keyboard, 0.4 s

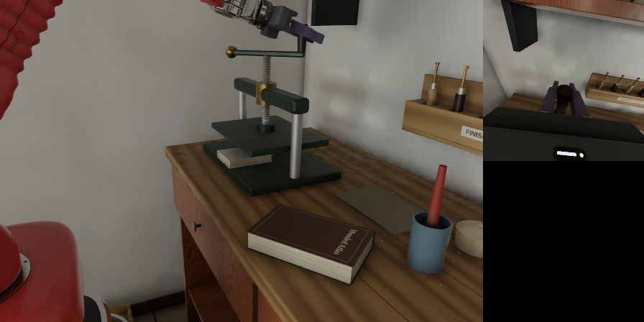R 199 56 1088, 83 35 42, 45 1 -89, 27. Camera 429, 0 35 94, 100 1 0

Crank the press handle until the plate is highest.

> a17 r2 w89 q5 x5
